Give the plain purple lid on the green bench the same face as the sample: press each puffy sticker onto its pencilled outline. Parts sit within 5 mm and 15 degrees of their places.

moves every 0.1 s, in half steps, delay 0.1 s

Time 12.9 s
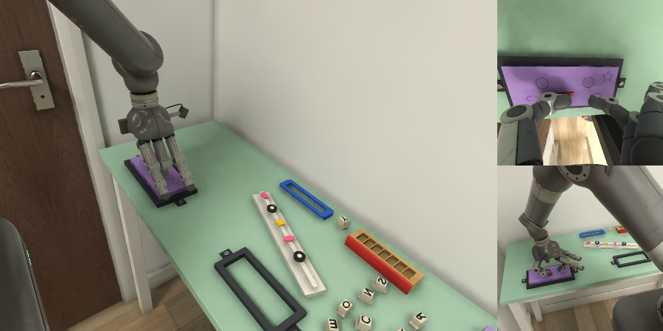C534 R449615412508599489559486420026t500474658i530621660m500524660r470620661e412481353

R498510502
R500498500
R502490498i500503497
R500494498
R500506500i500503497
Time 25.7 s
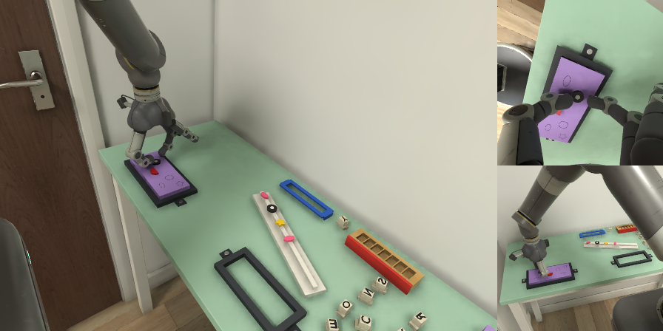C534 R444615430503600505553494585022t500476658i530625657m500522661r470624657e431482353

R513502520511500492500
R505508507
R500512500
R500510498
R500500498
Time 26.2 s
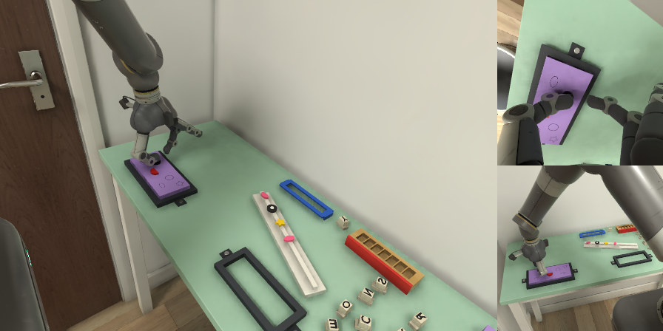C534 R446616433507599511552487584021t500477657i530625657m500522661r470624657e429481353

R502492500
R502496500
R500504500
R498510498
R498510498
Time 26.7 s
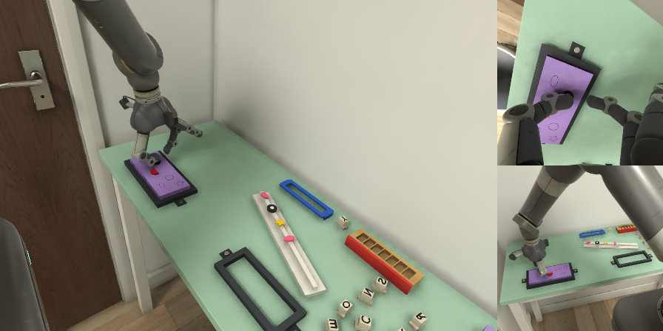C534 R447616433507599511552486584021t500477658i530625657m500522661r470624657e429481353

R500512498
R500514498
hold
Rt500497503
Rt500496504
hold
R500510500t500495505
R502502502
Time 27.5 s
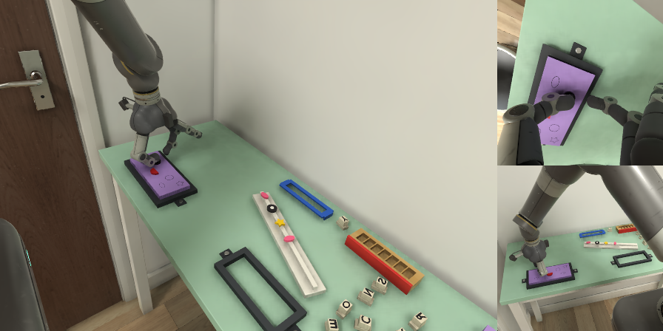C534 R446617433507599511552487584019t500479656i530625657m500522661r470624657e429481354

R502496502t500494505
R502492500502500500500t500495504
R500488500t500494503m500501499
R500486500498500502500t500495502
R500484500494500503500t500500499m500501500
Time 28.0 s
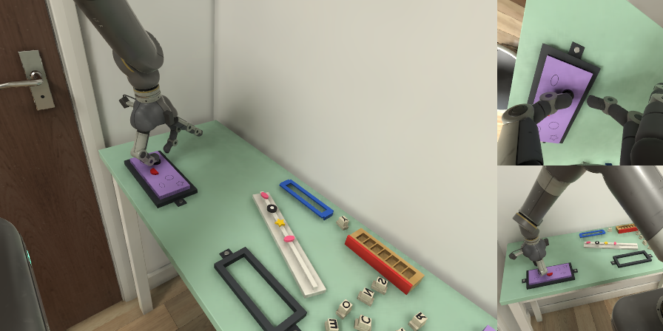C534 R447615433507599512552486584025t500474660i530625657m500522660r470624657e429481352

R502478500492500503500t500502497
R506472499493496505500t500503497
R525464490491486505500
R548464479491476505500
R572472466492464503500
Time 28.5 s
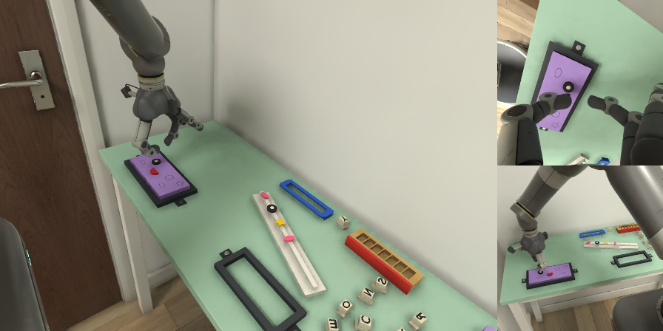C534 R449608432503600505548494587025t500474658i530625657m500523660r470624657e432480351

R595482454492452503500
R608490448494446503500
R612498446498444500500
R611500444498444500500
R612500446498444500500
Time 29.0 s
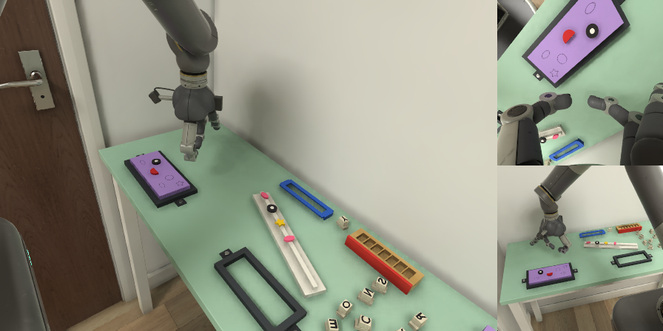C534 R474603420500600500505500600025t500474658i530625657m500523660r470624657e447477343

R612502446500444500500
R610502446500446500500
R597504454500452500500
R580508463500460498500
R561508471500470498500
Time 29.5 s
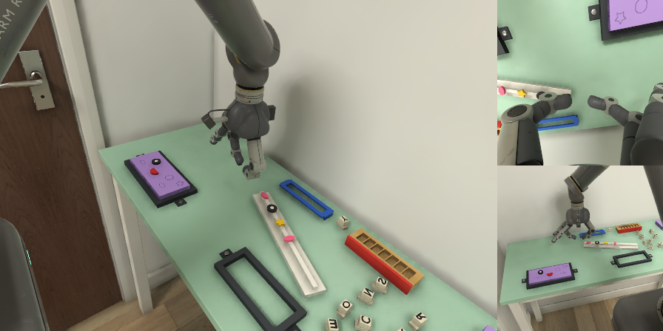C534 R504604405499600500454500589025t500474658i530625657m500523660r470624657e463479335

R541506478500478500500e518506496
R528508486500486500500e510504499
R517506494500490498500
R510502497
R504500497
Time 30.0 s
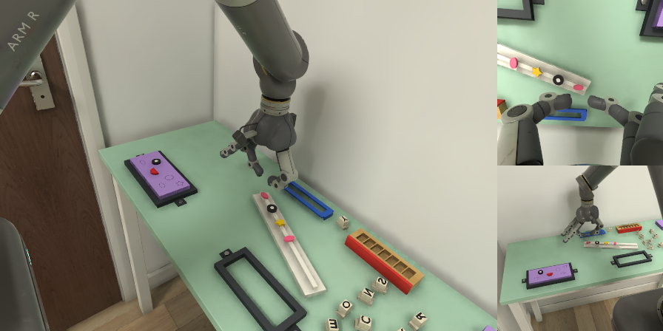C534 R516606400500600500437500578025t500474658i530625657m500523660r470624657e469481333

R502500498500500500500
R500500500
hold
hold
hold
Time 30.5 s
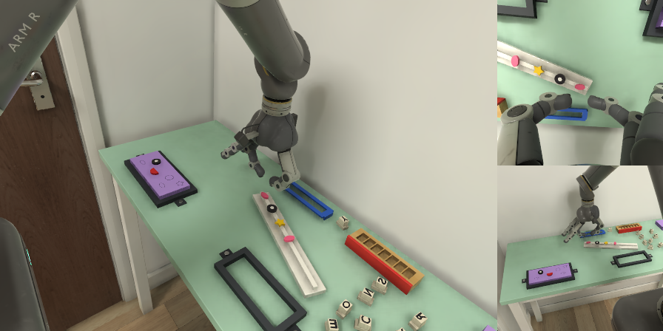C534 R516606399500600500437500577025t500474658i530625657m500523660r470624657e469481333

R500514500
R500528500500502500500
R498536500500504500500
R498538500
R498532500
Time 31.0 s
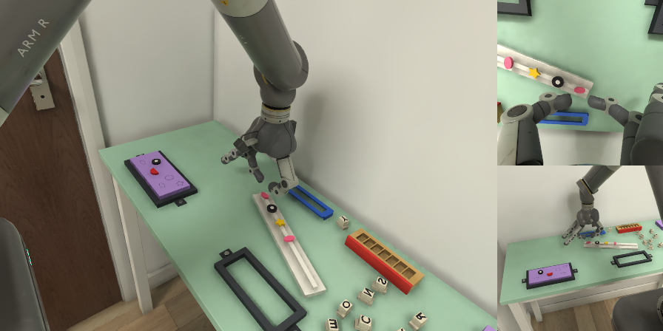C534 R516611400500600500438500578025t500474658i530625657m500523660r470624657e471483335

R500524500
R500514500
R500510500500502500500
hold
hold
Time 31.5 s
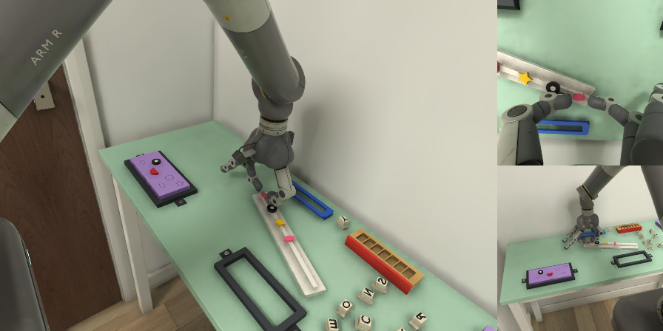C534 R516617400500600500439500579025t500474658i530625657m500523660r470624657e472486337

Rt500504500m500496500
Rm500495500
Rt500504500m500495500
Rt500504500m500495500
Rt500499500m500495500
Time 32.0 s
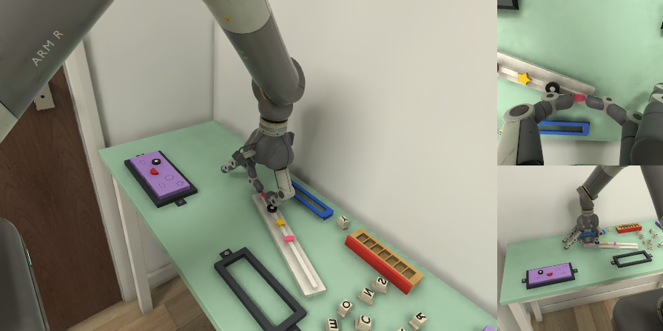C534 R516617400500600500439500579018t500477658i530625657m500519660r470624657e472486337

Rm500498500
Rt500501498i500498501m500497498r500499501
Ri500496504r500496503
Rt500503499i500495504m500496498r500495505
Ri500492506r500495504
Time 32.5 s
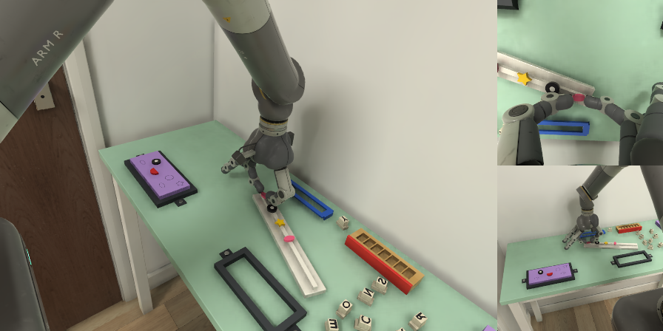C534 R516617400500600500439500579016t500477658i530623659m500517660r470623659e472486337

Rr500493505
Ri500493505r500494505
Ri500495504r500494504
Ri500496503r500495503
R500494500r500498501
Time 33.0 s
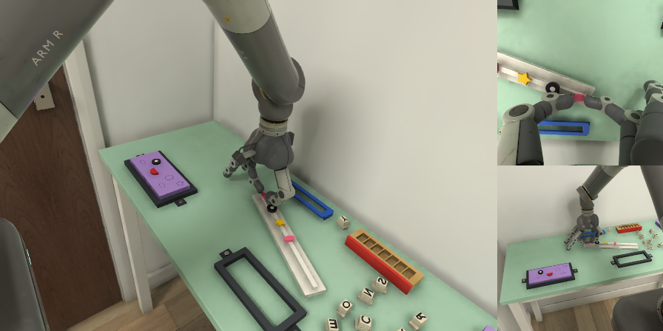C534 R516617400500600500439500579016t500477658i530613666m500517660r470614666e472486337

R500486500r500499501
R498478500
R498474498500502500500
R494470499500516500500
R486470500500534500500
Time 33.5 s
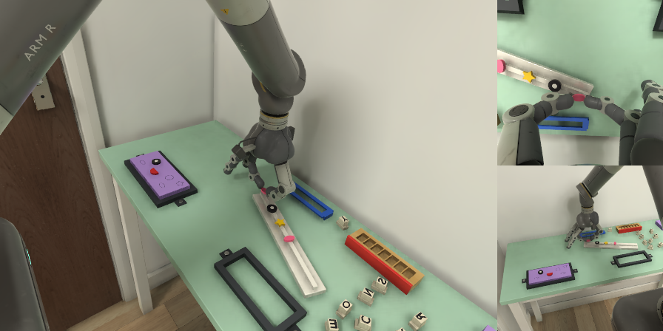C534 R515613400500600500439500579016t500477658i530611667m500517660r470611668e471484335

R474470502500548500500
R466472503500558500500
R460478504500564500500
R454484502498568500500
R452488505498568500500
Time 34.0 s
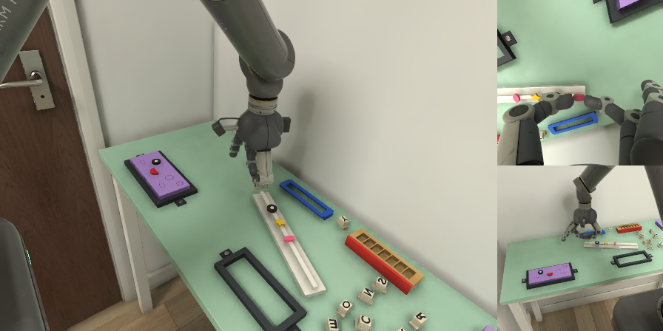C534 R508606400500600500483500599016t500477658i530611667m500517660r470611668e462478335

R450492503500568500500
R450494503500568500500
R450496503500570502500
R450498503500570500500
R450500503500570500500
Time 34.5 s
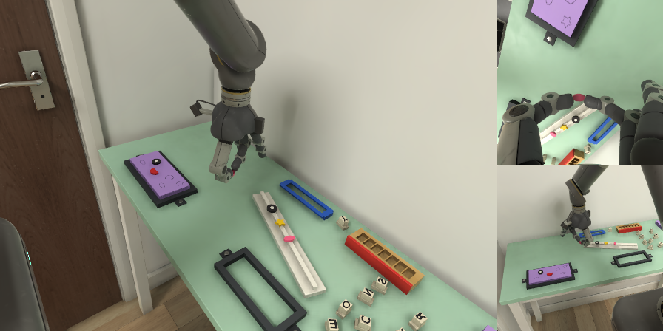C534 R494603401500600500548500588016t500477658i530611667m500517660r470611668e450474336

R448500503500570500500
R450500503500568500500
R450500503500568500500
R448500503500570500500
R448500505500570500500
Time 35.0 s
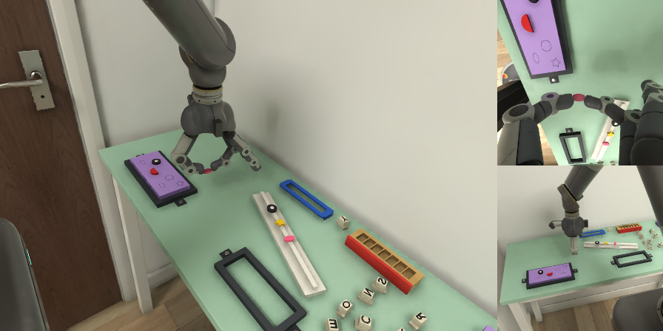C534 R480603402500600500592500538016t500477658i530611667m500517660r470611668e440471337

R450500503500568500500
R450502503500568502500
R450502503500568502500
R452504503500568500500
R452504505500566500500
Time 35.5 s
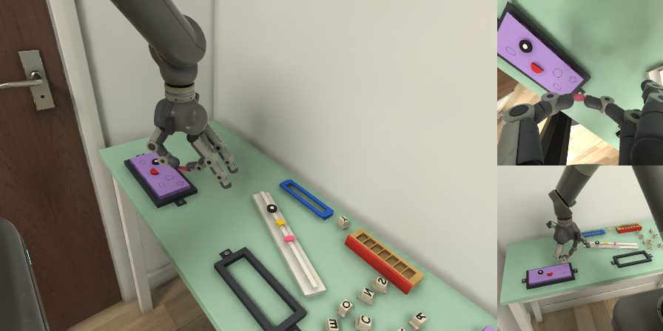C534 R466604403500600500596500472016t500477658i530611667m500517660r470611668e429470338

R458506502500558500500
R464506501500548500500
R474506502500536500500
R482504503500526500500
R488504502500518500500
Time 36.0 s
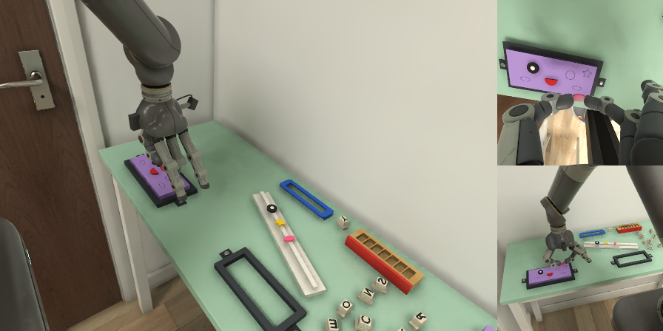C534 R455605404500600500570500428016t500477658i530611667m500517660r470611668e421470339

R492502499500512500500
R496502499
R500500500500502500500
R500500500
hold
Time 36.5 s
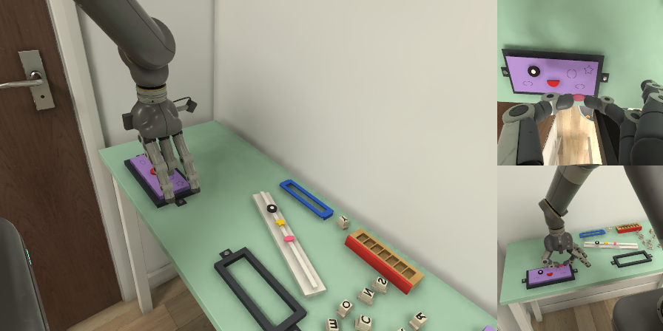C534 R453606404500600500562500421016t500477658i530611667m500517660r470611668e420470339

hold
hold
R502514498
R502528498
R502536498
R502536500
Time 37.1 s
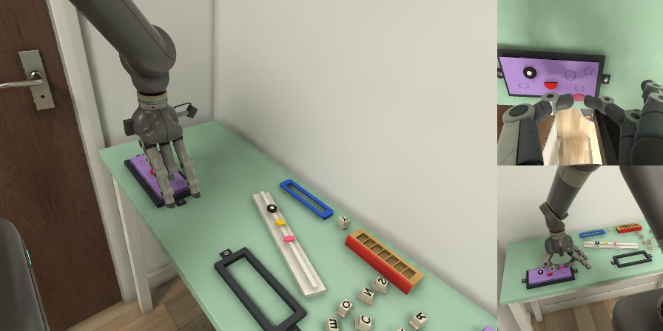C534 R453610404500600500562500421016t500477658i530611667m500517660r470611668e420471341

R500532498
R500524500
R500516500
R502510500m500498499
Rt500501500m500499500
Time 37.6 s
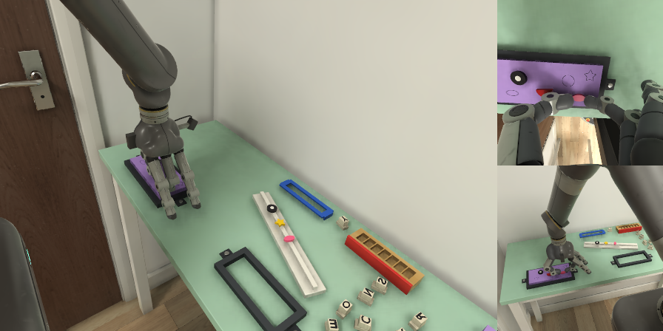C534 R453617404500600500562500421016t500477658i530611667m500517660r470611668e421474346

Rt500499500m500501500
Rt500497500m500502500
Rm500503500
Rt500499500i500503498m500504500r500503498
Rt500501500i500508494r500508494
Ri500510492r500510492
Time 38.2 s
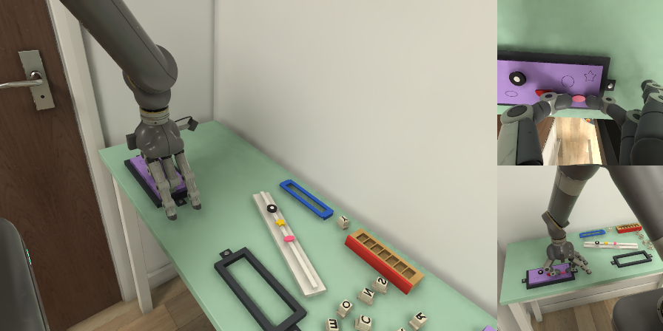C534 R453617404500600500562500421021t500475658i530612667m500520660r470612667e421475346

Ri500509493r500509492
Ri500507495r500507494
hold
Ri500502498
hold
hold
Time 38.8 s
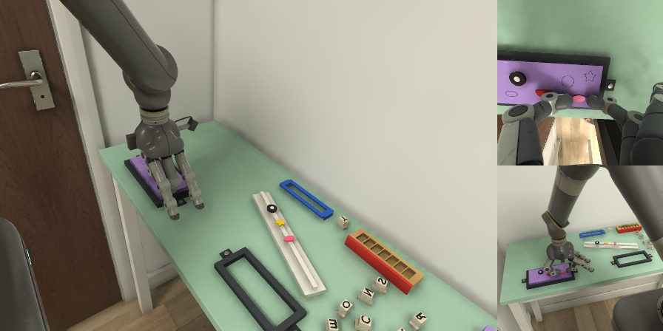C534 R453617404500600500562500421021t500476658i530624658m500521660r470624657e421475346

R500492498496500499500
R501484496491500495500
R510486486486500490500
R519496475484500486500
R514504482488500490500
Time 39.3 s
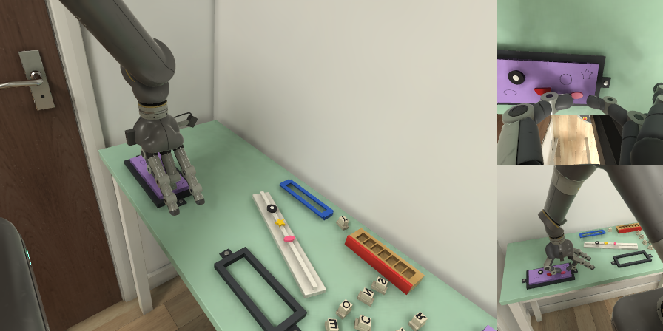C534 R455615402504600494561493421021t500476658i530624657m500521660r470624657e418475346

R505508495
R500512500
R498510500
R500500498
R502492498t500499501
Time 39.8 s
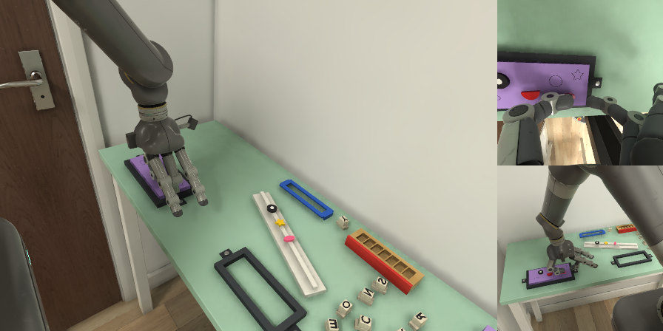C534 R456616400509599490561486422020t500478657i530624657m500521660r470624657e416477348

R500496498t500499501
R500504500
R500510502
R500510502
R498512500t500499501
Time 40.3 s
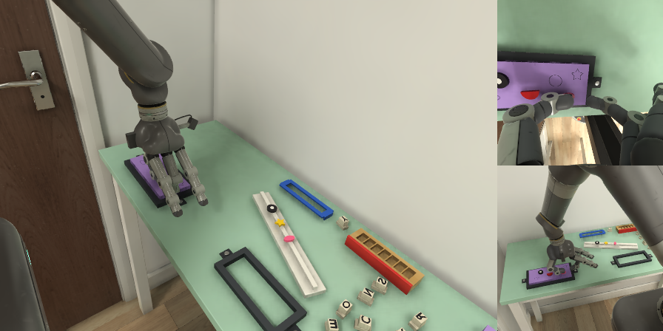C534 R456616400509599489561486422020t500478657i530624657m500521660r470624657e416477348

R498514500
hold
Rt500496504
Rt500495505
hold
Rt500494506
R501502496t500493506
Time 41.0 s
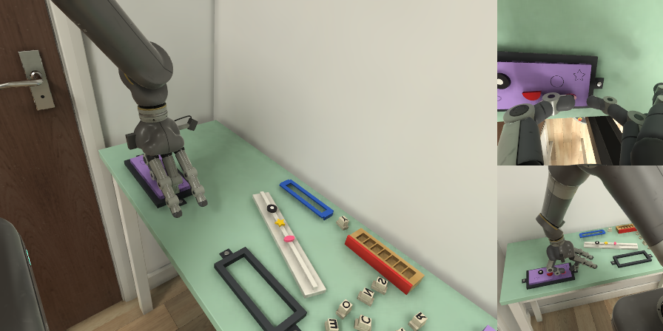C534 R456617400508599490561487422018t500480655i530624657m500521660r470624657e416477349

R503494495
R501492496t500493505
R500490498t500493504m500502500
R500486500502500502500t500494502
R502484500505500505500t500499499
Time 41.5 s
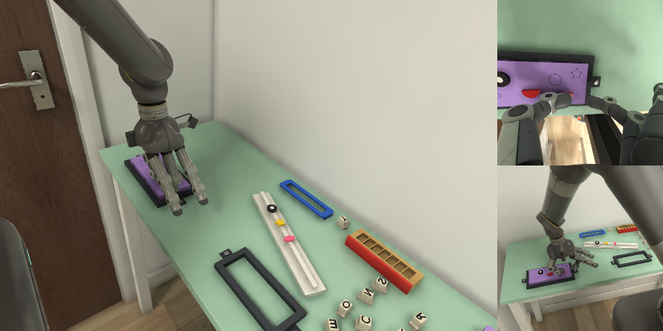C534 R456615399508599489561486422025t500473661i530624657m500521660r470624657e416476347

R504478497507500505500t500503497
R508472497507500505500t500504497
R525466494507498505500
R549464491507496507500
R581470485507492507500t500501499
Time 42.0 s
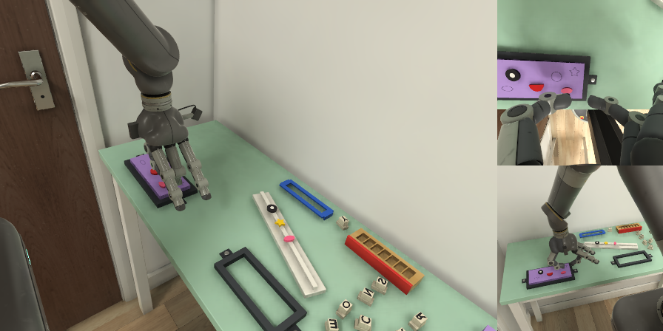C534 R459608399504600496562494422026t500474659i530624657m500523661r470624657e420471340

R604480481507490505500
R618492477503492504500
R624498476500492502500
R624502478500490500500
R620502477500490498500
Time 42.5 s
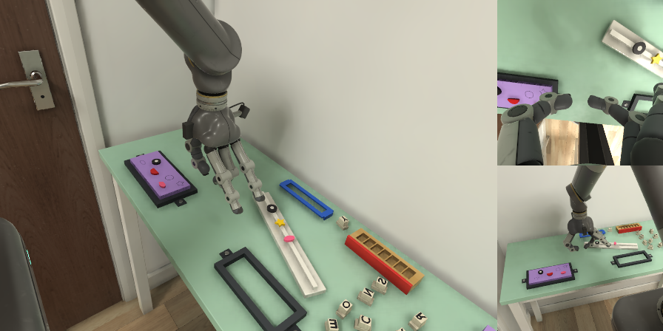C534 R487603394499600500568500427025t500475658i530624657m500523661r470624657e435471339

R604504479500492498500
R589506483500494500500
R567508489500494500500
R549508491502496498500
R531506494502498498500
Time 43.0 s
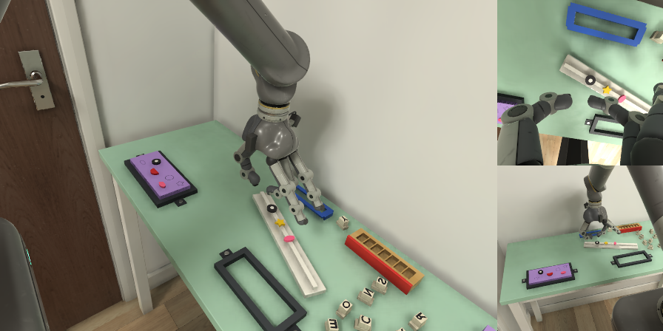C534 R515605389499600499574500433025t500475658i530624657m500523661r470624657e450478343

R520504495
R510504499
hold
R500500500
hold
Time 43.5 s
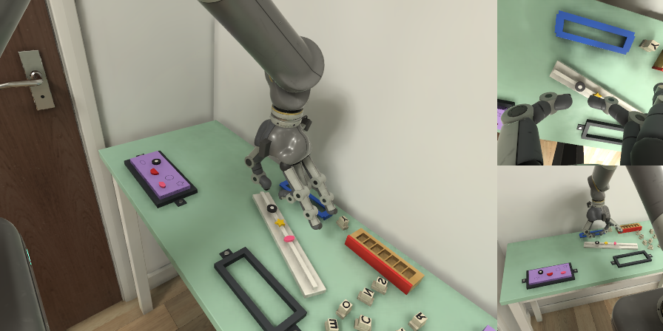C534 R520606388500600500574500433025t500475658i530624657m500523661r470624657e453479344

hold
R500514500
R500528500
R502536500e505518520
R502536500e507518519
R500532500
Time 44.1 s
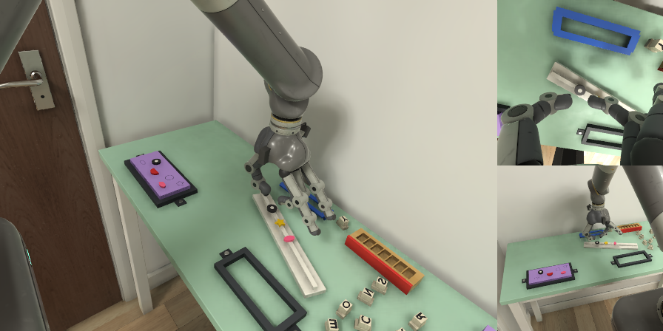C534 R520611388500600500574500433025t500475658i530624657m500523661r470624657e454482346

R502524500
R500516500
R500510500
hold
hold
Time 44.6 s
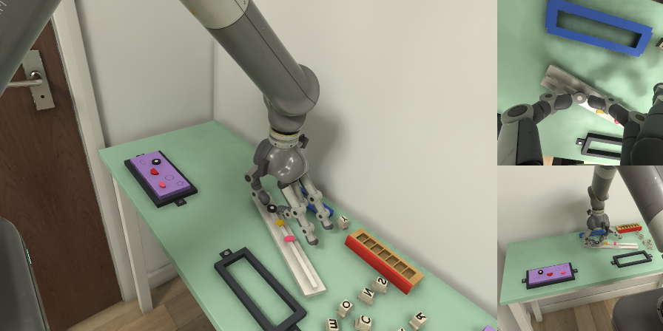C534 R520617388500600500574500433025t500475658i530624657m500523661r470624657e456485349

Rt500504500m500495500
hold
Rt500504500m500494500
Rt500504500m500494500
Rt500499500m500494500
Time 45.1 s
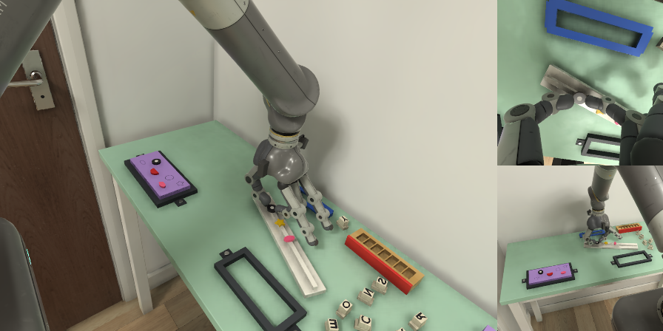C534 R520617388500600500574500433016t500478658i530624657m500518661r470624657e456485348

Rt500500499i500499501m500497498
Ri500495504m500497497r500495505
Ri500494505r500493506
Rt500503499i500493505m500496499r500493506
R500500500i500494504r500495504
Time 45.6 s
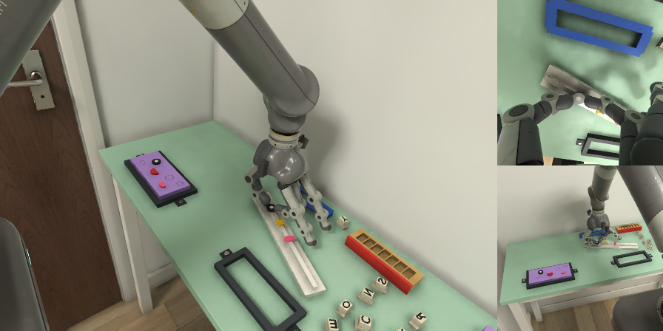C534 R520617388500600500574500433016t500477658i530620661m500517660r470619661e456485348

Ri500495504m500497499r500495503
Rr500496503
R500494500i500498502m500496498r500496503
R500488500i500496503r500497502
R500480500
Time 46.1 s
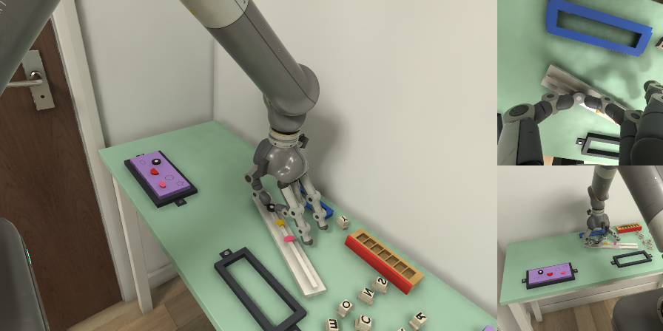C534 R520617388500600500574500433016t500478658i530614665m500517661r470613666e455484348

R498472500
R485462506
R467456511
R444458520
R419468530
